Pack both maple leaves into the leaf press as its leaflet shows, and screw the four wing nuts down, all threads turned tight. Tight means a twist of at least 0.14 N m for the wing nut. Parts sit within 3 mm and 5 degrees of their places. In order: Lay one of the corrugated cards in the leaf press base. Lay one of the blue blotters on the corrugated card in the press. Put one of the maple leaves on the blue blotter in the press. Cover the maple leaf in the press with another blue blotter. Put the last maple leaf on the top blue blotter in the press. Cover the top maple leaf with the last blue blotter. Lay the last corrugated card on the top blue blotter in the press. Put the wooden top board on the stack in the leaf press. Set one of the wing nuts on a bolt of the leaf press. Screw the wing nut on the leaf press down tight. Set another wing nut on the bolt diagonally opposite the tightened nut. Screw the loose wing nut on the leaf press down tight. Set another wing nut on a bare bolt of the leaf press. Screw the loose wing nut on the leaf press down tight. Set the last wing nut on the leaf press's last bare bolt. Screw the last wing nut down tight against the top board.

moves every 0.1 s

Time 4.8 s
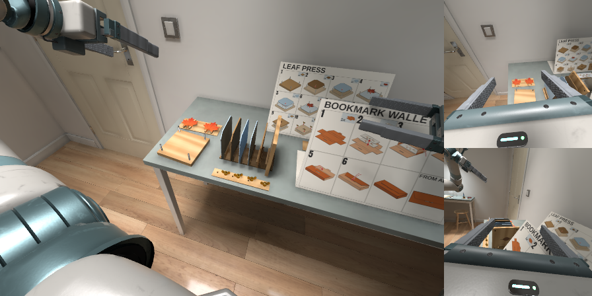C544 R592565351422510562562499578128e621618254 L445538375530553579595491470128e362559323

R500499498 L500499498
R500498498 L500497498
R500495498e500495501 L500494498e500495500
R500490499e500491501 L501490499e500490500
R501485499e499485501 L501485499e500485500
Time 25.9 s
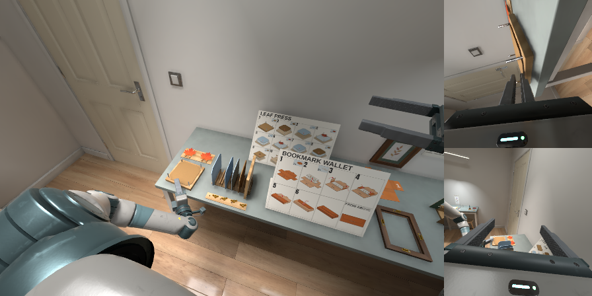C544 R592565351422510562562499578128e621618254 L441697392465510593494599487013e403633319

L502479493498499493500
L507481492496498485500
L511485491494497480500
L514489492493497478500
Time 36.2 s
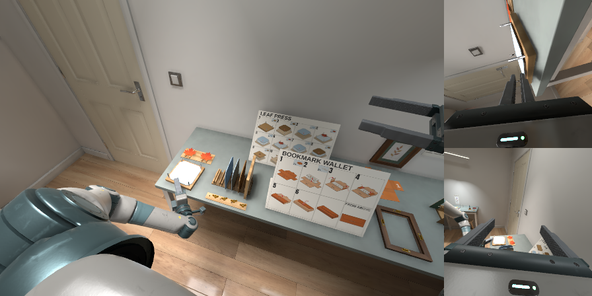C544 R592565351422510562562499578128e621618254 L441695392465511593494599486013e403630322

L508474512494499487500
L513477519492498483500
L515482522491498481500
L516486523491498480500
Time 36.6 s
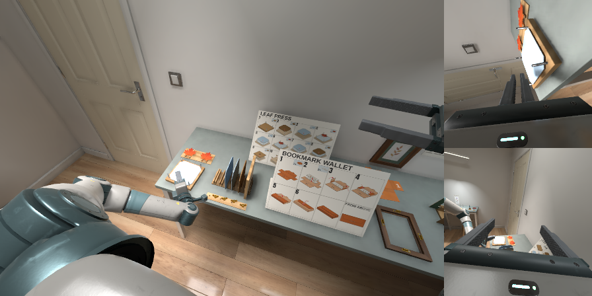C544 R592565351422510562562499578128e621618254 L444688397466523591509597479013e398623327

L517487524491498480500
L517488524491498480500
L517489524491499480500
L518490524491499479500
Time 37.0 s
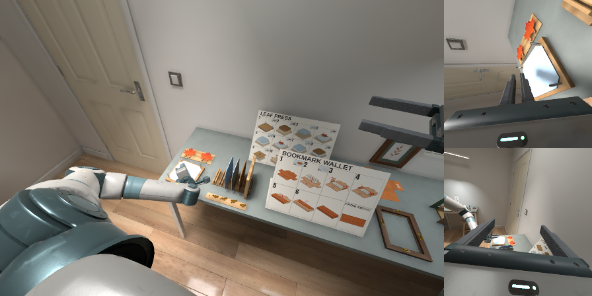C544 R592565351422510562562499578128e621618254 L450684407473543586536587468013e395616331

L518491525491499479500
L519492525491498479500
L519493525491498480540
L520494525491498480540
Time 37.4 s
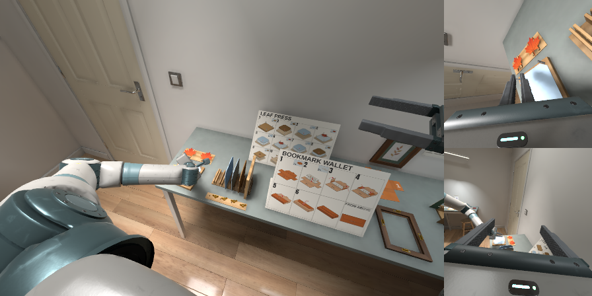C544 R592565351422510562562499578128e621618254 L457682416484558580557571460013e394611335

L520495526491499480540
L520497526490499479540
L520499526490499479540
L520502526491499479533
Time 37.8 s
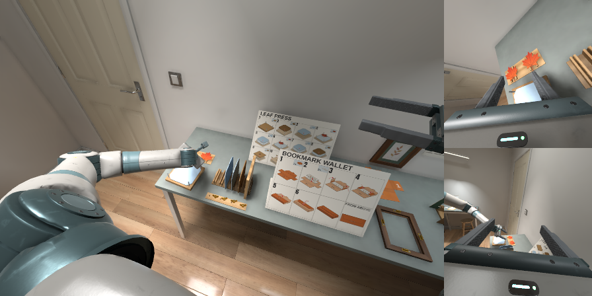C544 R592565351422510562562499578128e621618254 L464681426498570572574549454091e394607338

L520505525491499480500
L519509524491498480500
L518513522491498480500
L517519519491498480500
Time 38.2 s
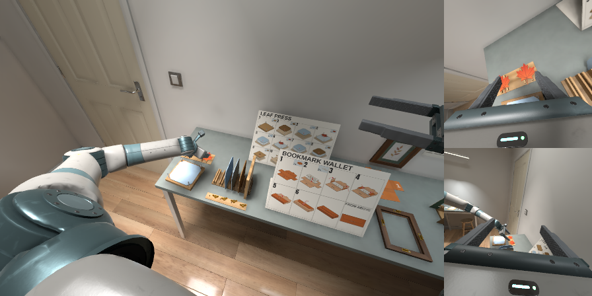C544 R592565351422510562562499578128e621618254 L471685435515576563584524451094e398607341

L514522516492499481500
L510522511494499484500
L506520507496499489500
L503513503498499494500
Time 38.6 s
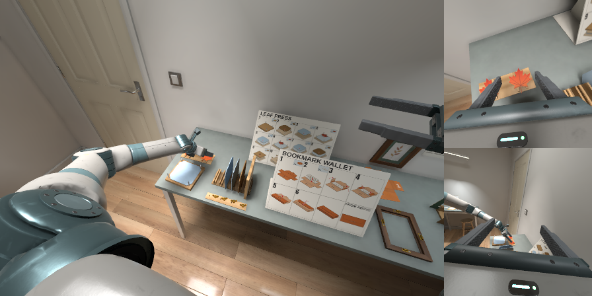C544 R592565351422510562562499578128e621618253 L475693440530577557587502452094e402609342

hold
hold
hold
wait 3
L501498498
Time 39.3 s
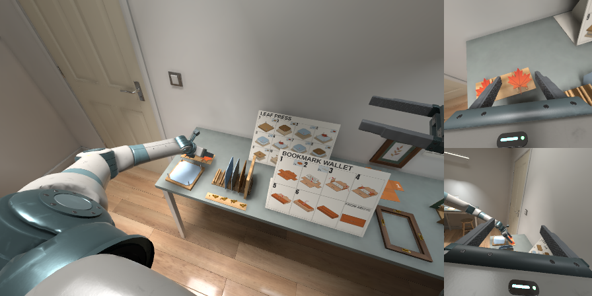C544 R592565351422510562562499578128e621618253 L475695441531576557588500452094e403610342

L501498497
hold
hold
hold
L503509503500500500515
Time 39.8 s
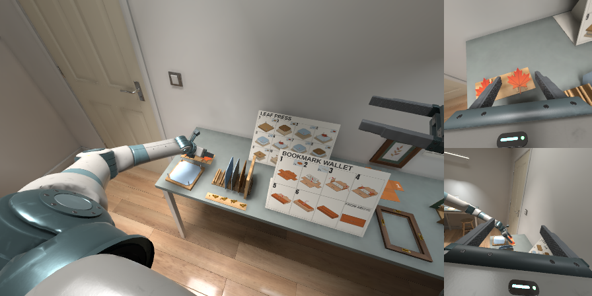C544 R592565351422510562562499578128e621618253 L475695440531576557588500452094e403610342

L506518506
L506523506500500500486
L503521503
L501513500
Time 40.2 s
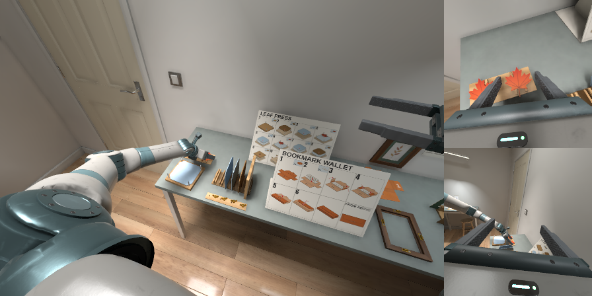C544 R592565351422510562562500578128e621618253 L476702442531577556588500452094e409613343

L500505499500500500500
hold
hold
hold
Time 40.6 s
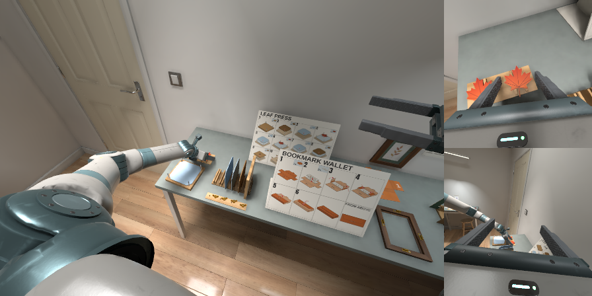C544 R592565351422510562562499578128e621618253 L477704443531577556588500452094e410614343

hold
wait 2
L500497498500500500514
hold
L500498498500500500488
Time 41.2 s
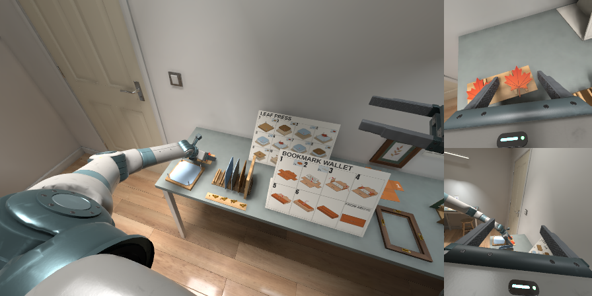C544 R592565351422510562562499578128e621618253 L476704443531577556588500452108e410614343

hold
hold
hold
hold
hold
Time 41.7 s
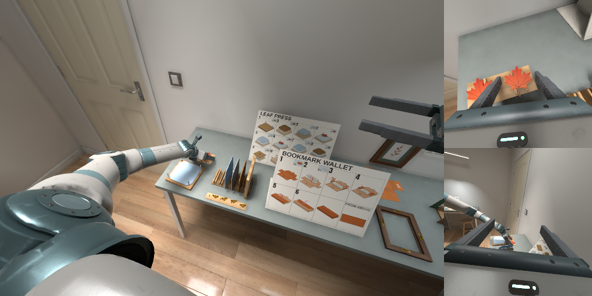C544 R592565351422510562562499578128e621618253 L476704442531577556588500452094e410614343

L501499499500500500488
hold
hold
L500498498
L499491497
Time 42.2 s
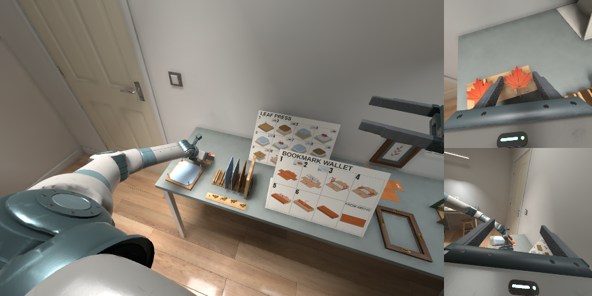C544 R592565351422510562562499578128e621618253 L477704443531577556588499452082e410614343

L497478494e488495497
L491465488501499500500e476489494
L484459479500498500500
L476462470500497500500
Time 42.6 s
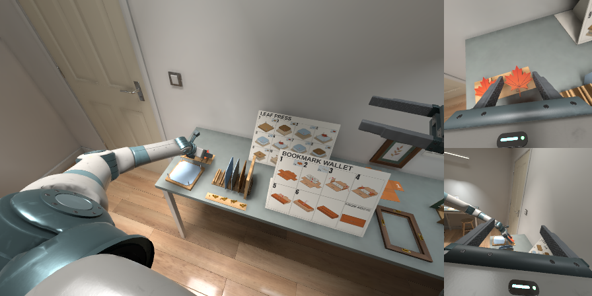C544 R592565351422510562562500578128e621618253 L474695439530577557588500453082e401610341

L470469463500497500500
L467479459500498500500
L465486457500498500500
L465494456500498500500
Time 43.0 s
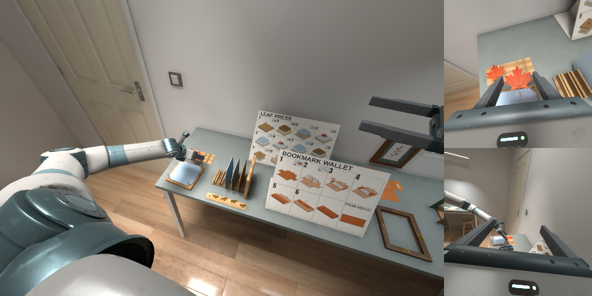C544 R592565351422510562562499578128e621618253 L463686426528577558590500456082e385601334

L465502455500498500500
L470509461500498500500
L478515471
L487514482499499500500
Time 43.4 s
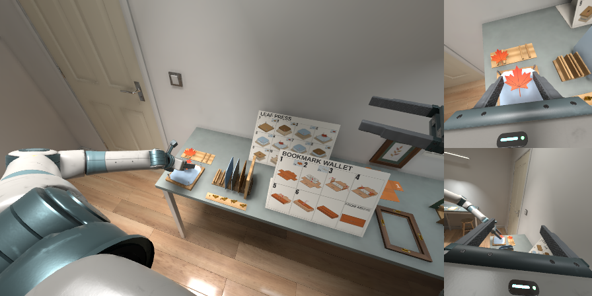C544 R592565351422510562562499578128e621618254 L452689412527577558591500458082e375595327

L494508492
hold
hold
hold
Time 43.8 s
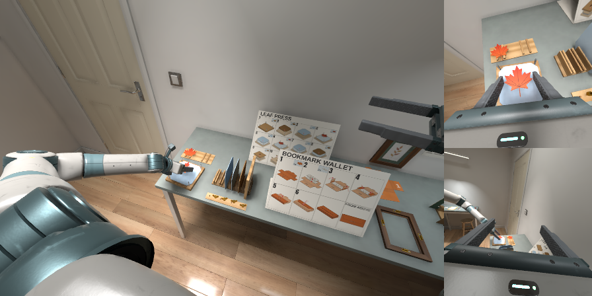C544 R592565351422510562562499578128e621618254 L450691411527577558591500459082e374595326

hold
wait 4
L500508498
L500517498
L500521498
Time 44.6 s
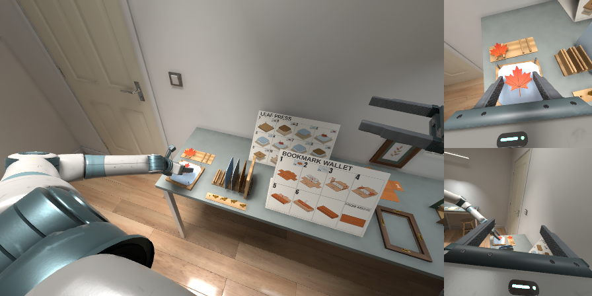C544 R592565351422510562562499578128e621618254 L450694411527577558591500458082e375597326

L500518498
L500511498e505515495
L500505498501500500510e503510496
hold
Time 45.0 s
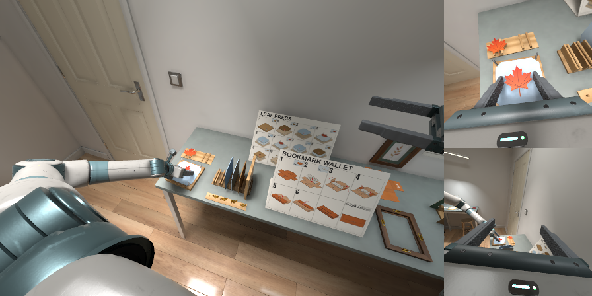C544 R592565351422510562562500578128e621618254 L450699410527577558591500458092e377602324

hold
hold
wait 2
L511490490500499499500
L522482481501498499460
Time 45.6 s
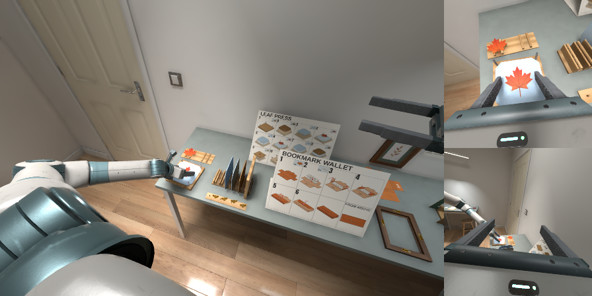C544 R592565351422510562562499578128e621618254 L451699410527577558591500459092e377602324

L534478472502498499460
L540479467503498499460
L544482464503498499466
L546483464503497499500e515532489
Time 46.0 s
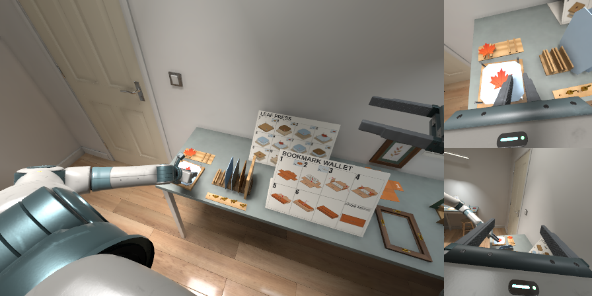C544 R592565351422510562562499578128e621618254 L464692399526575561592500461017e378607321

L547484464503497499500e520537488
L547485464503497499500
L547486465504497499500
L548486465504498499500
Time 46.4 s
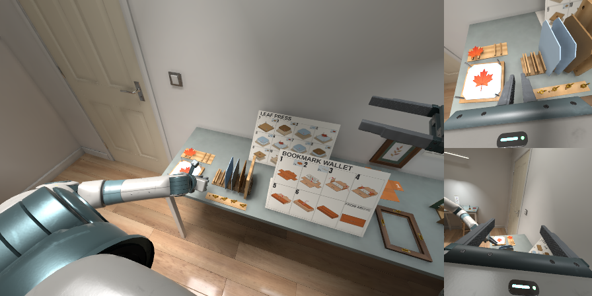C544 R592565351422510562562500578128e621618254 L478687388525573564593500464018e385620317

L549487467503498499500
L549487471503498499500
L543490479502498499500
L534491489
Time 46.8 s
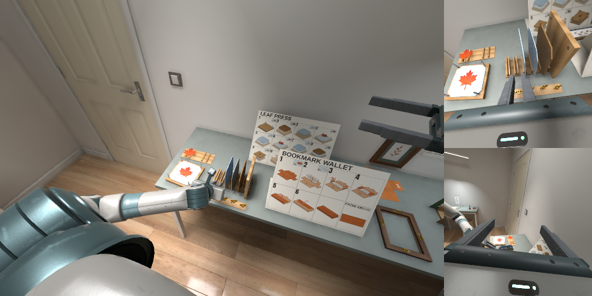C544 R592565351422510562562499578128e621618254 L497682377523569568594500467018e398633314

L520495496
hold
hold
hold
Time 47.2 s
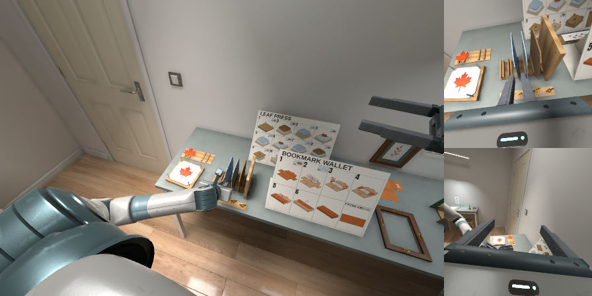C544 R592565351422510562562500578128e621618254 L502681376523569568595500468018e403636314

hold
hold
L500499499501500500500
L501504504
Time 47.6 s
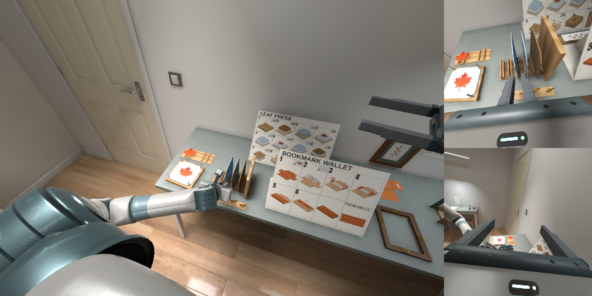C544 R592565351422510562562500578128e621618254 L502681376523569569595500467018e403635314

L504513512e509506500
L506519519
L508521521
L506515517
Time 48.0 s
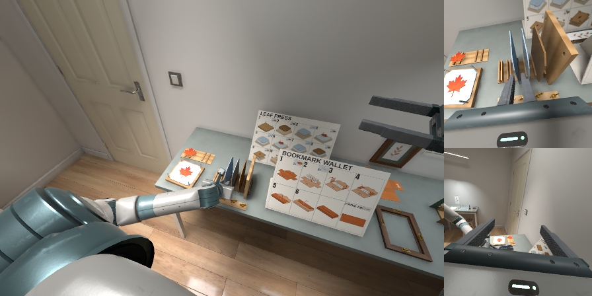C544 R592565351422510562562500578128e621618254 L504688383523569569595500468018e406637315

L503509509
hold
hold
hold
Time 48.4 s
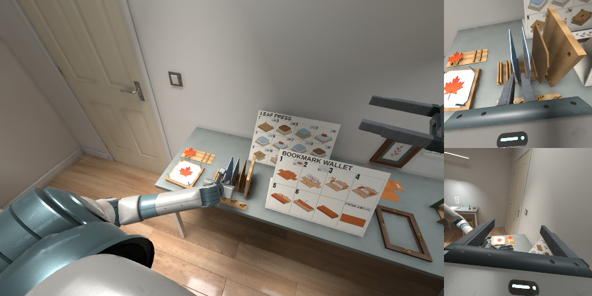C544 R592565351422510562562499578128e621618254 L505690385523569569595500468018e407637315

hold
hold
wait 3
L499499499500500500482
hold
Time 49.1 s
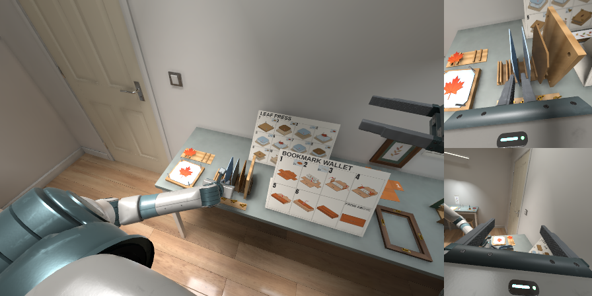C544 R592565351422510562562499578128e621618254 L505690385523569569595500468018e407637315

hold
hold
L500491500
L499476500
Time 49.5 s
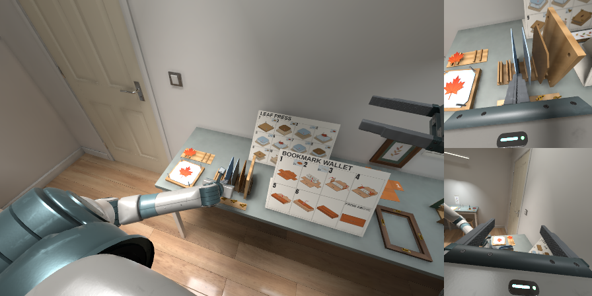C544 R592565351422510562562499578128e621618254 L505688385523569569595500467001e407637316

L490467502501500502500
L475470505502501507500
L464480508504501513500
L464488507506502517500
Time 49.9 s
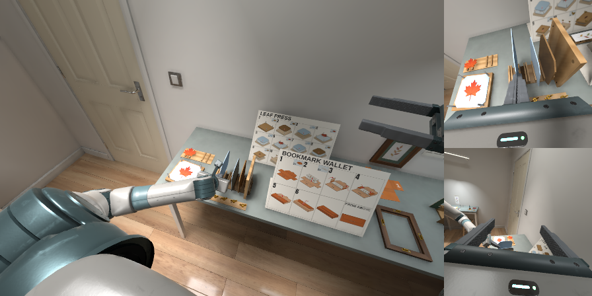C544 R592565351422510562562499578128e621618254 L496679387518569570594510466001e402631320

L468494505507502519500
L471496505507502521500
L473497505507502522500
L473498505506502522500
